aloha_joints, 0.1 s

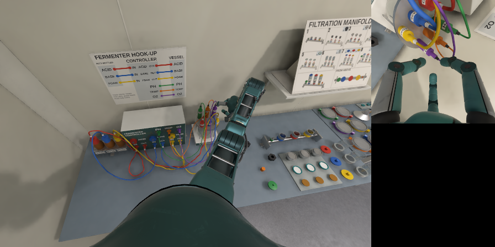R joints 30 55 58 8 -111 -53, 664 -213 307, 64 35 -68, 63 27 73, 37, tips 0 -27 153, 23 13 152, -23 13 152. Torso joints 831. Base. Camera 105 -1 869, 61 -1 -79, -1 -100 0
[0.521, 0.955, 1.012, 0.136, -1.934, -0.927, 0.25, 0.000, -0.027, 0.153, 0.023, 0.013, 0.152, -0.023, 0.013, 0.152, 0.831, 0.000, 0.000, 0.000]

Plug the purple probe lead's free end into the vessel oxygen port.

[0.558, 1.021, 0.932, 0.129, -1.919, -0.968, 0.30, 0.000, -0.033, 0.153, 0.028, 0.016, 0.152, -0.028, 0.016, 0.152, 0.831, 0.000, 0.000, 0.000]
